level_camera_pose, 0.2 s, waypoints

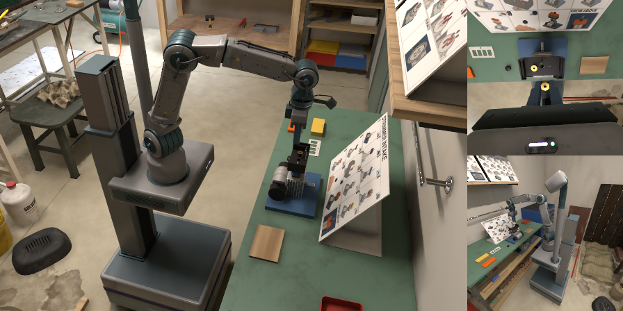R 203 730 982, 0 100 0, -22 0 -97, 16. Base. Camera 987, 0 63 77, 100 0 0
R551683495500600500478500403016 B500500500

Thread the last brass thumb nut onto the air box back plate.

R550684494500600500488500401011
